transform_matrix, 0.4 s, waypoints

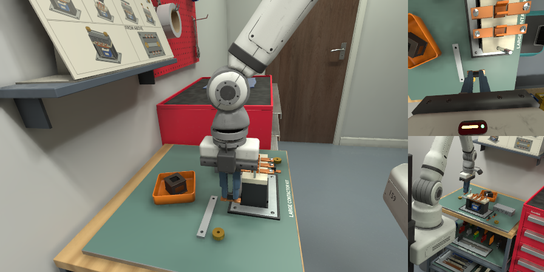R 514 85 896, 1 0 -100, -100 -5 -1, 13. Base. Camera 429 458 1199, 31 -86 -40, -95 -31 -7
matrix: 0.047 -0.999 0.005 0.514 -0.999 -0.047 -0.002 0.085 0.002 -0.005 -1.000 0.896; gripper: 0.013
base: 0.000 0.000 0.000

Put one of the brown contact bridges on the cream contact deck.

matrix: 0.047 -0.999 0.002 0.497 -0.999 -0.047 -0.002 0.048 0.002 -0.002 -1.000 0.987; gripper: 0.000
